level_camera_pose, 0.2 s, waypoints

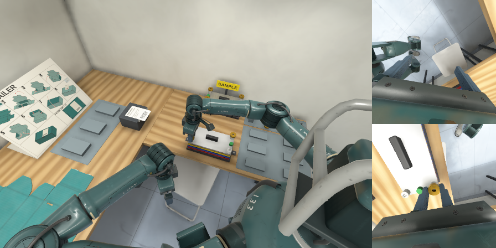R 43 706 501, 0 100 0, -38 0 -92, 27. L -60 656 250, 0 100 0, -30 0 95, 110. Base. Camera 1654, 2 77 63, 100 -2 0
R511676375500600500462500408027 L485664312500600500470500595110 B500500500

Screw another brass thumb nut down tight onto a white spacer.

R510676375499600499422499438022
